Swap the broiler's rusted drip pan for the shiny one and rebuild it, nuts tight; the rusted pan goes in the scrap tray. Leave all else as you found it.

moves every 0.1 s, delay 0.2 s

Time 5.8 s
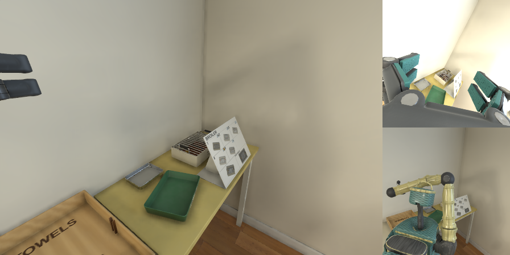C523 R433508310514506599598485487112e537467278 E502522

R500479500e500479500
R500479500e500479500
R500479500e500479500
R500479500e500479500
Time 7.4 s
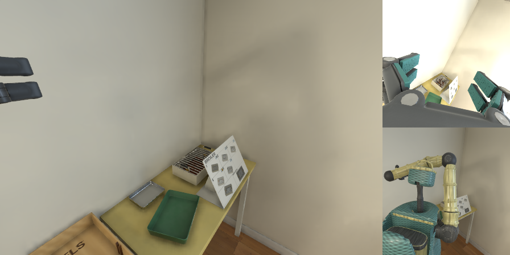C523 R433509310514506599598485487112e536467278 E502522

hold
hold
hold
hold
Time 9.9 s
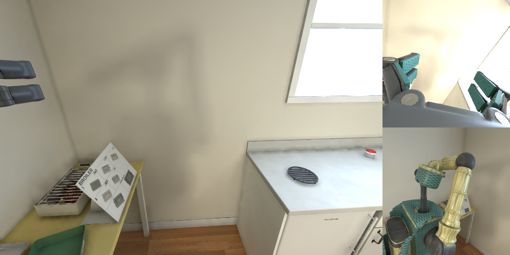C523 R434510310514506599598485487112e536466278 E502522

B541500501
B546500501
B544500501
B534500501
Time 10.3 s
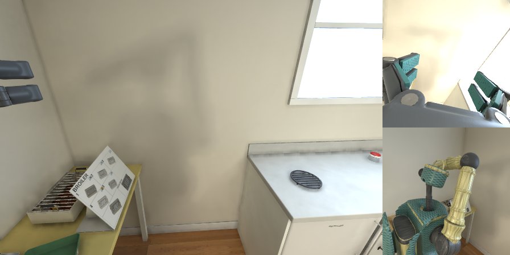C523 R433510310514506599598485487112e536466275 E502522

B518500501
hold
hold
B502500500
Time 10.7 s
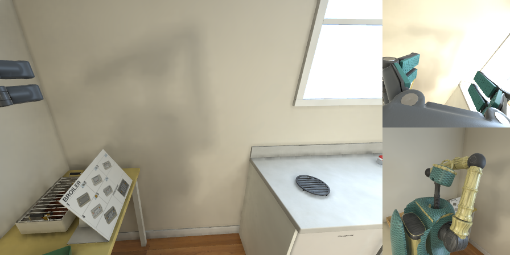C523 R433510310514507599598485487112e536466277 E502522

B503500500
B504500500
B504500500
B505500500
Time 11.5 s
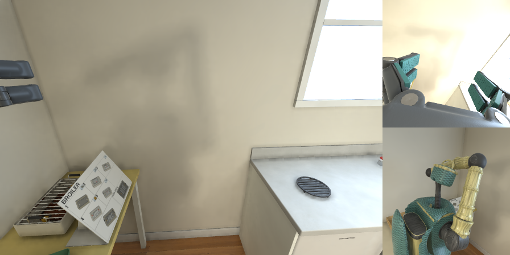C523 R433510310514506599598485487112e536466279 E502522

B509500500
B509500500
B510500500
B511500500
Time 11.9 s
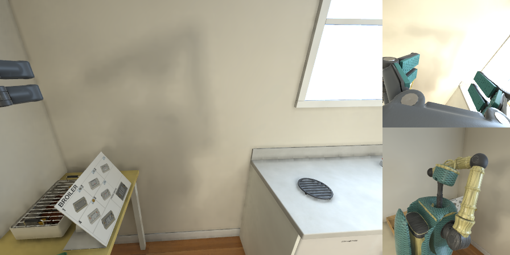C523 R433510310514506599598485487112e536466278 E502522

B511500500
B510500500
B510500500
B511500500
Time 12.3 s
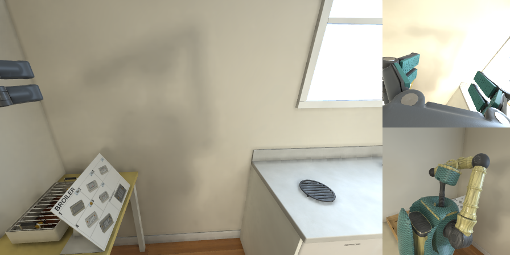C523 R433510310514506599598485487112e536466277 E502522

B511500500
B511500500
B511500500
B510500500
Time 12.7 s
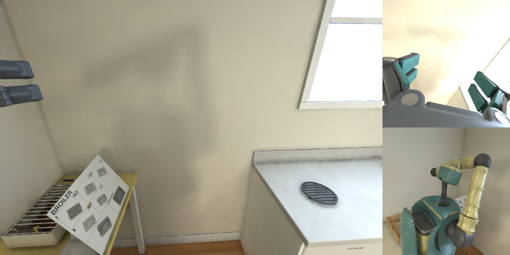C523 R433510310514506599598485487112e536466277 E502522

B509500500
B509500500
B509500500
B508500501
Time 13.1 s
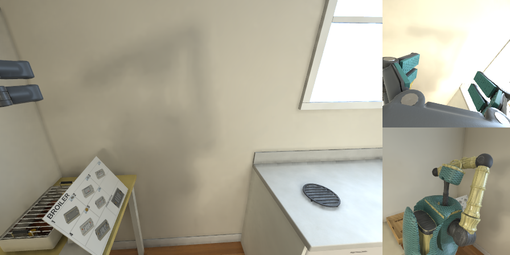C523 R433510310514506599598485487112e536466278 E502522

B507500501
B507500500
B506500500
B505500500
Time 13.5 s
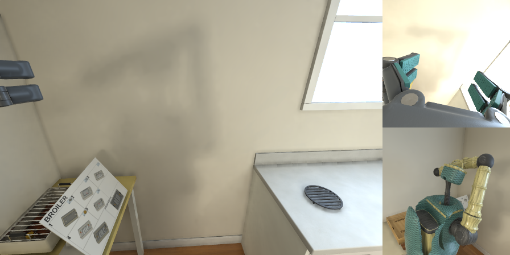C523 R433510310514506599598485487112e536466278 E502522

B504500500
B503500500
B503500500
hold
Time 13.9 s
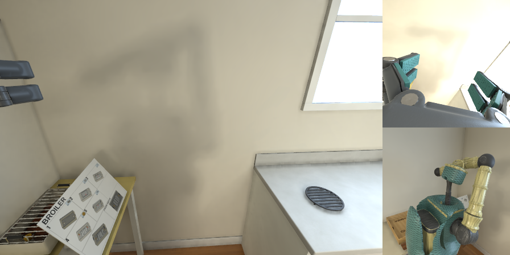C523 R433510310514506599598485487112e536466278 E502522

hold
hold
hold
hold
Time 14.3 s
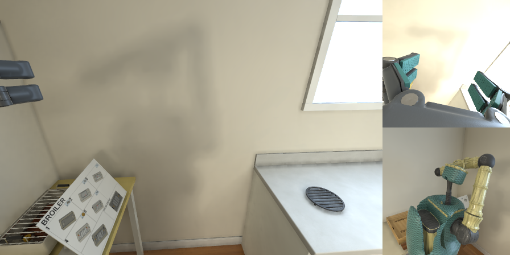C523 R433510310514506599598485487112e536466278 E502522

hold
hold
hold
hold
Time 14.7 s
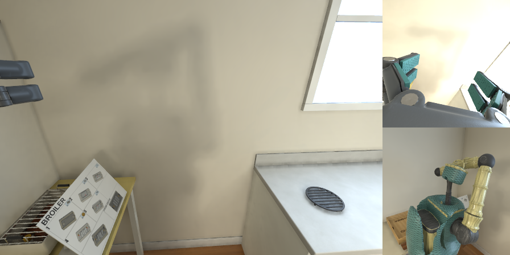C523 R433510310514506599598485487112e536466278 E502522

hold
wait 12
E509503
E531509
E561517
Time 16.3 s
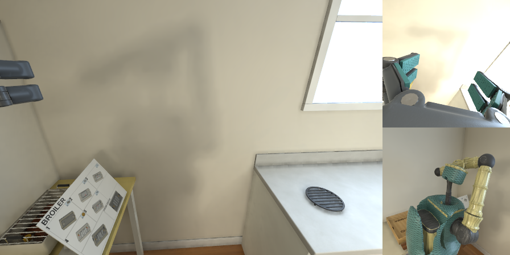C523 R433510310515506599598485487112e536466278 E502523

E594526
E622533
E642539
E653542
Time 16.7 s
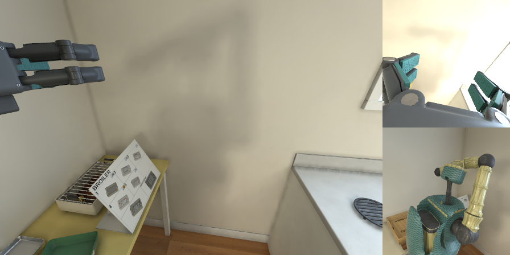C527 R459508326541506591591485461112e549464267 E518527

E653542
E644540
E625535
E598527
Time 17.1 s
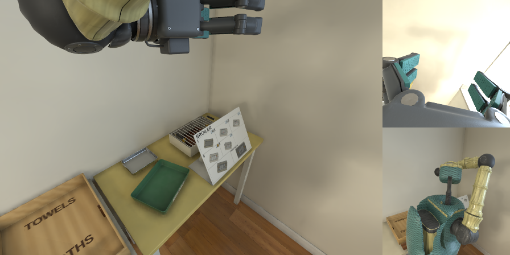C537 R528504334587506548548485414112e564460233 E555537

E564518
hold
hold
hold
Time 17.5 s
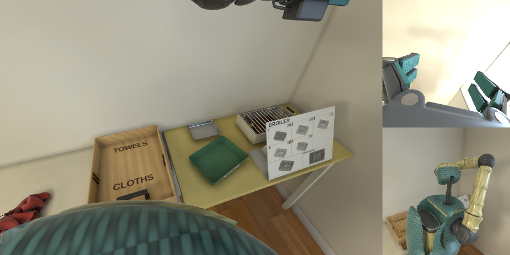C544 R568502316599506509510485402112e561458209 E578544

hold
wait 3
B500500498
B500500495
B500500494
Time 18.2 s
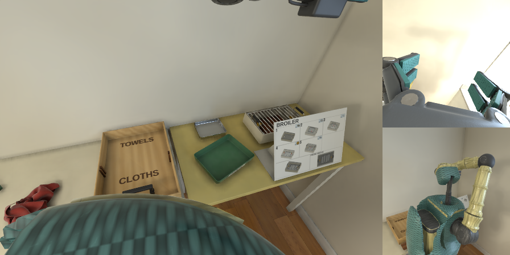C544 R570501315600506507507485401112e560458207 E580544

hold
hold
hold
hold
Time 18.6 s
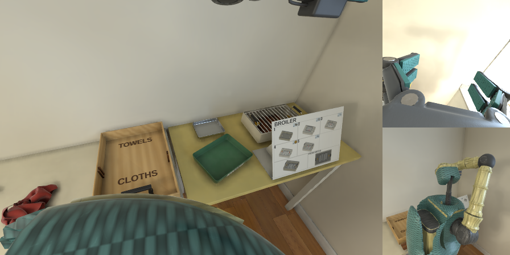C544 R570501315600506507507485401112e560458208 E580544

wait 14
E497501
E481505
E455513
E422524
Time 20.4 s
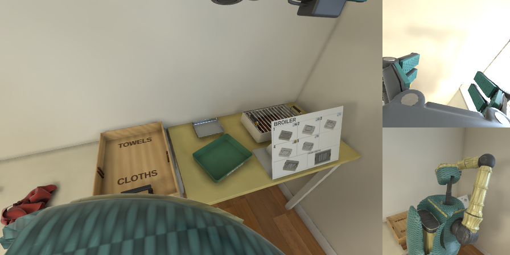C544 R569501315600506507508485401112e560458208 E580544

E392534
E367541
E351546
E344548
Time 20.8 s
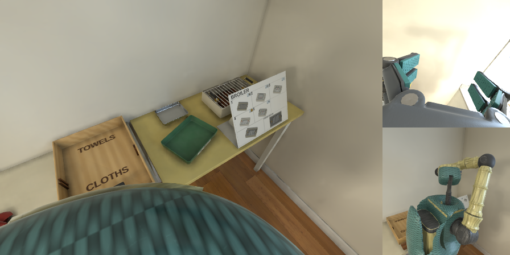C550 R537499334591506540540485410112e564456229 E560550

E347547
E360543
E382537
E412528
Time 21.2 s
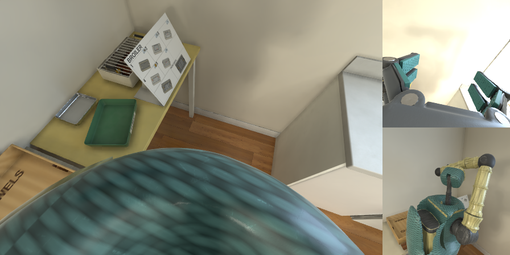C562 R467496336548506588587485454112e552452270 E522562

E446517
hold
hold
hold
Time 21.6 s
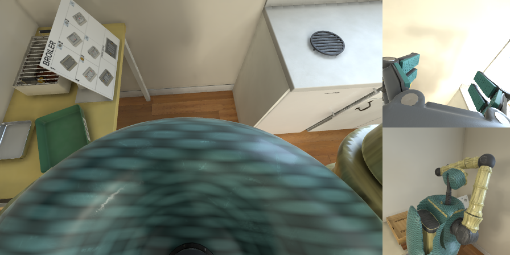C569 R432494318513506599598485488112e535450288 E501568

hold
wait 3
B491500500
B477500500
B464500500
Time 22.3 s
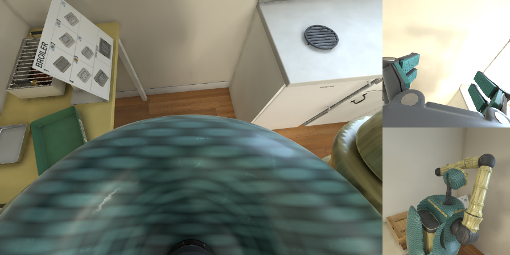C569 R430494317511506599598485490112e534450288 E500569

B458500500
B462500500
B474500500
B489500498
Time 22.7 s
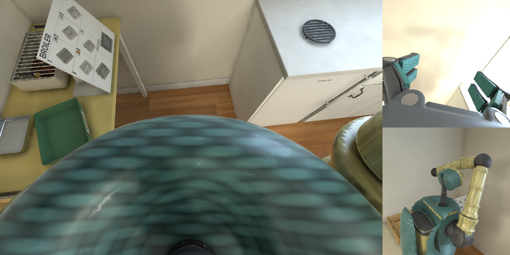C569 R430493317511506599598485490112e534450289 E500569

B498500489
B500500476
B500500462
R502498496 B500500450
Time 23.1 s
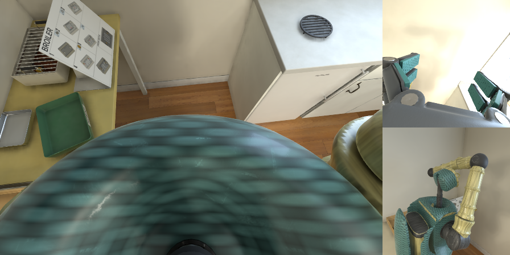C569 R430494317511507599598485490112e534450288 E500569

B500500439
R501501503 B500500432
B501500428
B501500426
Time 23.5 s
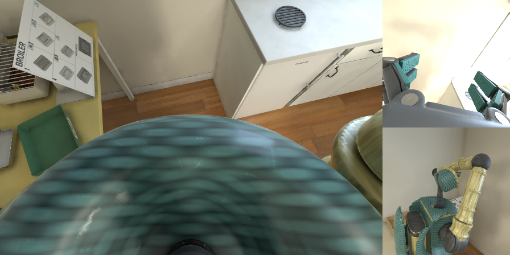C569 R430494317511506599598485490112e534450289 E500569

B500500427
B500500431
B500500438
B500500449
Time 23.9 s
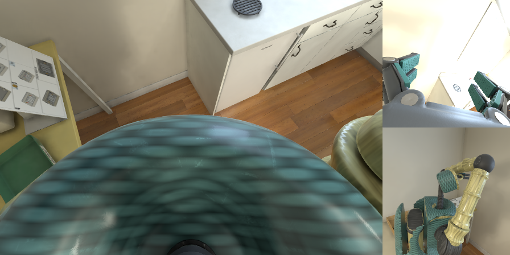C569 R431494317511506599598485490112e534450289 E500569

B500500461
B500500474
R498500499
B503500502
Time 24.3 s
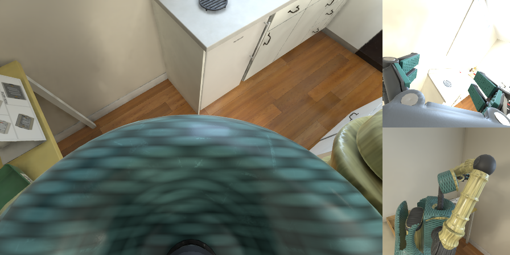C569 R431494317511506599598485490112e534450289 E500569

B509500512
B516500522
B522501532
R499500502 B529501541
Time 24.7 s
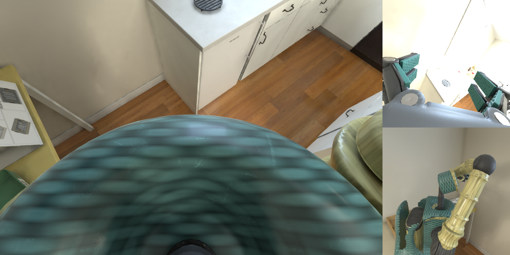C569 R430494317511506599598485490112e534450289 E500569

R498500500 B535502547
B541502555
B546503561
B550503568
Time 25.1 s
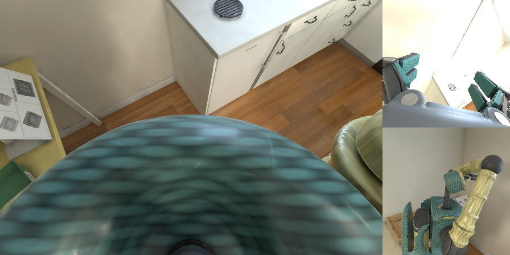C569 R430493316511506599598485490112e534450289 E500569

B554504572
R498500500 B557504576
B559504578
B560505580
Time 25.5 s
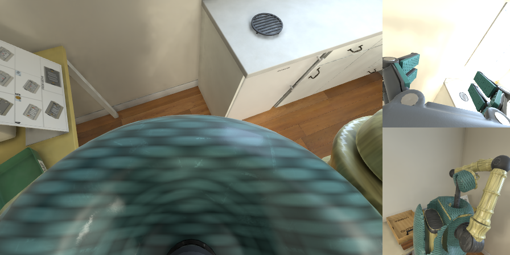C569 R430494316511506599598485490112e534450289 E500569

B561505582
B560505580
B559505578
B557504575
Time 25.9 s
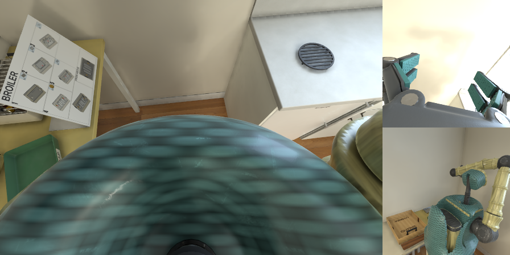C569 R430494316511506599598485490112e533450288 E500569

R499500498 B554504571
B550504568
B546503561
B542503554
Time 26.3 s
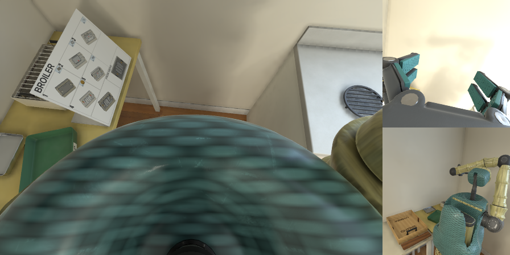C569 R430494316511507599598485490112e534450288 E500569

B536502547
B529502539
R501499499 B523501531
B517501521
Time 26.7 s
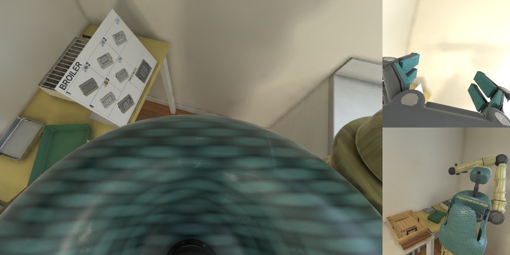C569 R430494316511507599598485490112e534450288 E500569

B509501512
R501500499 B503501506
B500501509
B499501517
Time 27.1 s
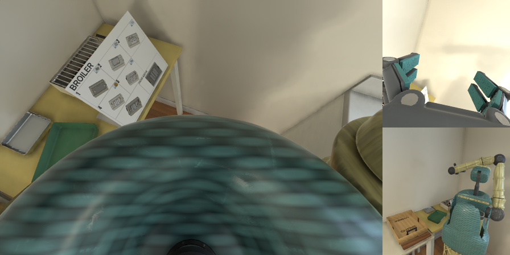C569 R430494316511507599598485490112e534450288 E500569

B499501526
B500501534
R499500500 B500501542
B499501548
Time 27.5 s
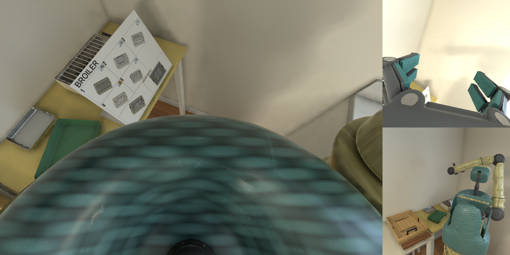C569 R430494317511506599598485490112e534450289 E500569

B499501555
R499500499 B500501562
B500501567
R499500501 B500501571
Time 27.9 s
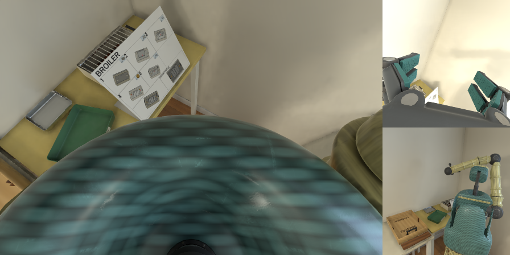C569 R430494316511506599598485490112e534450289 E500569

B499501576
B499501578
B499501582
B499501583
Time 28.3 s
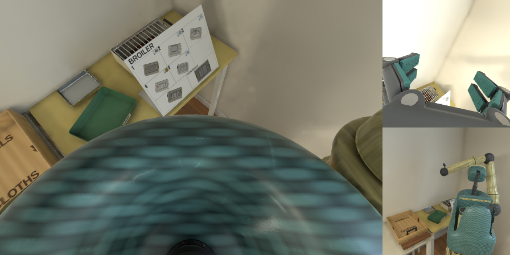C569 R430494316511507599598485490112e534450288 E500569

B499501584
B500501583
B499501581
B499501577
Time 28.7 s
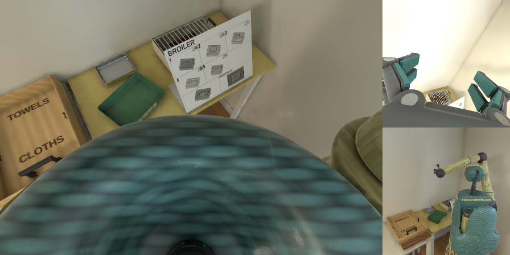C569 R430494316511506599598485490112e534450288 E500569

B499501575
B499501570
B499501566
B499501561
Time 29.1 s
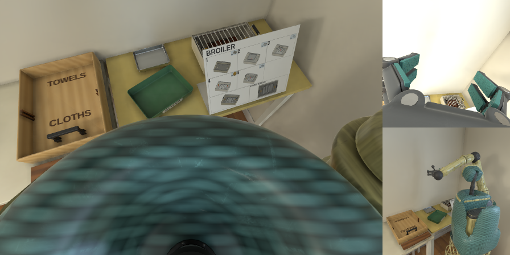C569 R430494316511506599598485490112e534450288 E500569

B499502553
B499502546
R501500500 B499502539
B499502531
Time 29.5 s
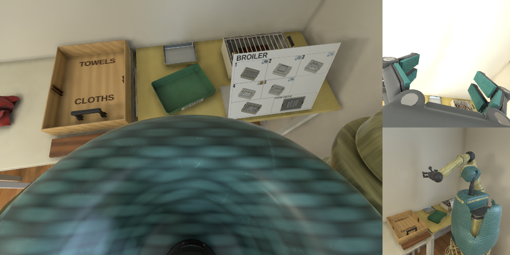C569 R430494316511506599598485490112e534450288 E500569

B499502522
B499502514
R501500501
hold
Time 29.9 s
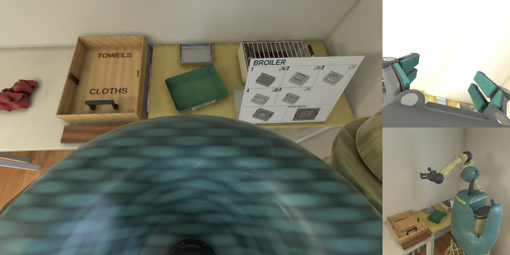C569 R430494316511506599598485490112e534450288 E500569

hold
hold
hold
B500500500 E500497
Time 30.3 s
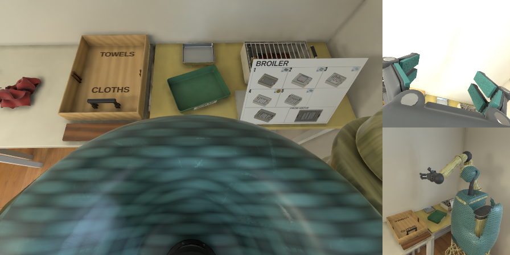C569 R430494317511506599598485490112e534450288 E500569

E496479
E491451
E487426
E486419
E489437
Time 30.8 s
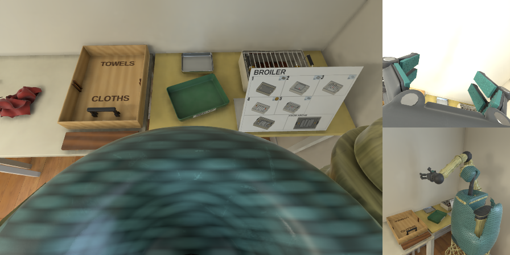C565 R429495314509506599599485492112e533451287 E499565

hold
hold
hold
hold
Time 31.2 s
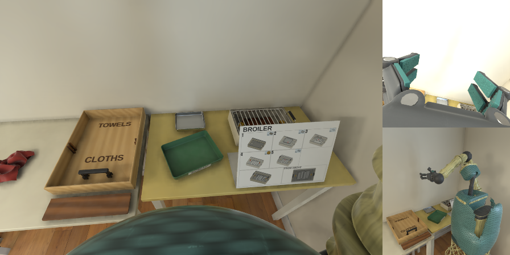C548 R425500306504506600599485497112e531456285 E496548

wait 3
R500500501
R502500504
R504500509499501499500
R507500515498502498500e508498501
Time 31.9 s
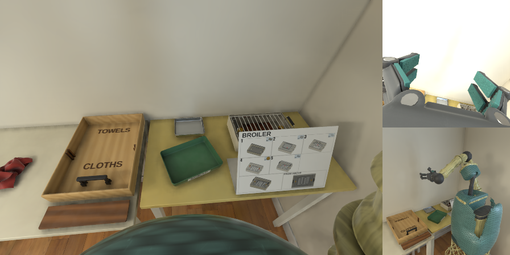C547 R425500306504506600599485497112e530457285 E496547

R511500521497503497500e513497500
R514499526496503496500e517498502
R518500532495503496500e520498504
R522501538495504496500e523498504
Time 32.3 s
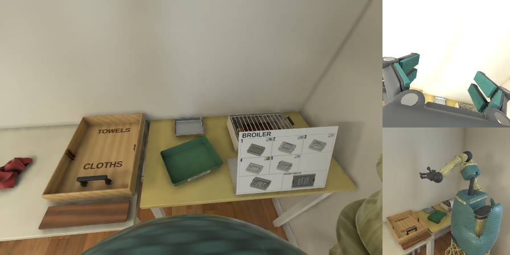C547 R428501312507509599598482495112e534456285 E496547

R527502543494504495500e526498505
R531502546492504495500e530499505
R537503549491505495500e533499505
R542506553490505495500e535500505
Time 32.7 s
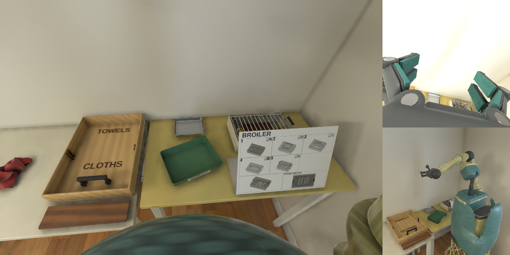C547 R437501328513515598596475491112e543456287 E496547

R547508555489504495500e538501505
R552510556488504496500e541503505
R558513556487504497500e543504505
R563516555487504498500e544505504
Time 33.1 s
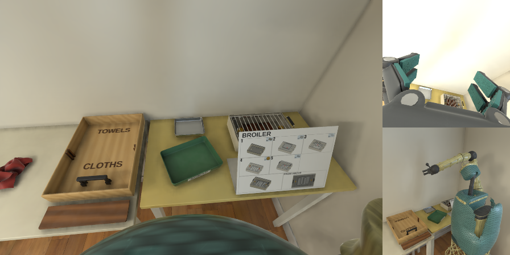C547 R455503351522528594593466488112e558456289 E496547

R567519554486504499500e545507503
R570523552485503500500e547510502
R573527549485502501500e548511502
R576531545486502502500e548513501
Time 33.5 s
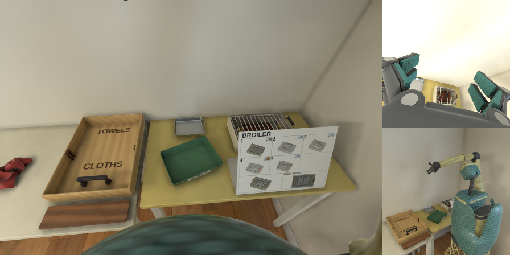C547 R481510375529545585591460490112e577458291 E496547

R577535540486501503500e548515500
R576538536486501505500e548517499
R575540531487500506500e546518498
R574544526488500506500e545519497
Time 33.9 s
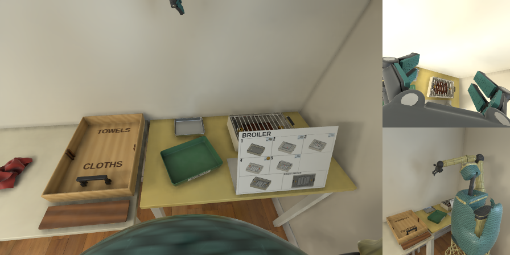C547 R514523395529562572592461496112e597463292 E496547

R572546521489500507500e543521496
R568547516490500507500e541521496
R564547512491500507500e538522495
R559547508492499508500e535522495
